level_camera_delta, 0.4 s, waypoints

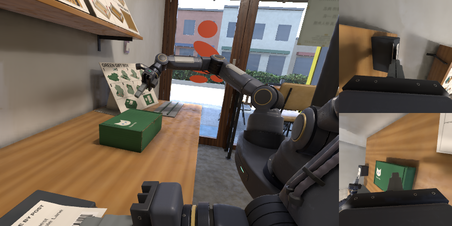R -132 162 810, -40 67 -63, -6 66 74, 0. L -83 216 179, -96 21 17, -21 -98 3, 0. Base. Camera 1125, 2 28 96, 100 -9 0

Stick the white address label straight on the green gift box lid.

R500500500500500500500 L517446518500500496499 B500500500
